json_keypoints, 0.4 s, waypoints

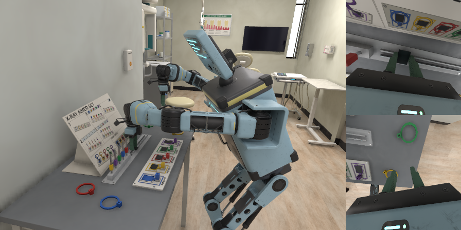R 387 -386 174, 0 0 -100, 1 -100 0, 37. L 566 -73 26, 0 0 -100, -34 -94 0, 30. Base. Camera 512 1058 605, -13 -93 -33, -99 12 3
{"right": {"points": [386.9, -384.9, 293.5, 386.9, -357.0, 173.4, 387.5, -414.0, 173.7]}, "left": {"points": [566.7, -72.9, 146.0, 558.0, -96.5, 26.0, 574.8, -49.4, 26.0]}, "base": [0.0, 0.0, 0.000]}

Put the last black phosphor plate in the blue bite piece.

{"right": {"points": [387.1, -384.9, 293.6, 387.1, -357.0, 173.4, 387.7, -414.0, 173.7]}, "left": {"points": [561.2, -58.1, 166.5, 552.8, -79.5, 46.6, 568.0, -37.0, 46.4]}}
